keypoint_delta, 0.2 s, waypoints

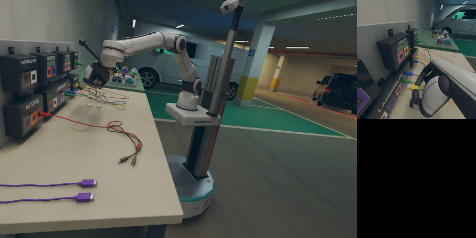R -447 241 922, -51 85 -13, -23 1 97, 1, tips 25 51 154, 26 82 156, 9 64 89, -14 62 79, -31 60 72. Base. Camera 1210, 6 31 95, 98 -18 0

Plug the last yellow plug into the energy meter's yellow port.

R493470534499500507501500498t502518491i503482490m500500500r500500500l501500500 B500500500
